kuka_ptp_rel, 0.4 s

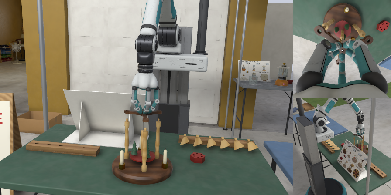R joints 5 36 109 -1 35 -66, 563 -47 252, 0 -1 -100, 48 88 -1, 18, tips 0 -16 146, 17 -6 146, 10 14 146, -10 14 146, -15 -4 146. Torso joints 862. Base. Camera 1560 106 529, -97 -14 -22, -15 99 3

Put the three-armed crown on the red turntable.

PTP_REL {A1 -0.16, A2 1.47, A3 -0.55, A4 -0.70, A5 -0.52, A6 0.74}
GRIP(14.5)
SET_ring({ring_x 1.1, ring_y 0.1, ring_z 0.0})
